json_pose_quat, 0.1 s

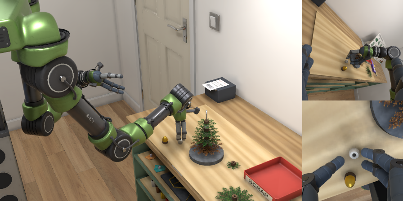R 600 20 53, 0 0 -100, -33 -94 0, 27, tips 0 -22 146, 12 22 147, -12 22 147. L 448 289 222, 81 -54 -22, -19 -60 77, 126, tips 0 75 145, 12 -74 147, -12 -74 147. Base. Camera -57 -1266 1005, 34 81 -48, 91 -41 -6
{"right": {"position": [0.600, 0.020, 0.053], "rotation": [0.001, -0.986, 0.168, -0.002], "gripper": 0.027, "thumb": [0.000, -0.022, 0.146], "index": [0.012, 0.022, 0.147], "middle": [-0.012, 0.022, 0.147]}, "left": {"position": [0.448, 0.289, 0.222], "rotation": [0.425, 0.770, 0.130, 0.457], "gripper": 0.126, "thumb": [0.000, 0.075, 0.145], "index": [0.012, -0.074, 0.147], "middle": [-0.012, -0.074, 0.147]}, "base": [0.000, 0.000, 0.000]}

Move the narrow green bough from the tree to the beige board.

{"right": {"position": [0.600, 0.020, 0.113], "rotation": [0.000, -0.986, 0.168, -0.001], "index": [0.012, 0.022, 0.146], "middle": [-0.012, 0.021, 0.147]}}
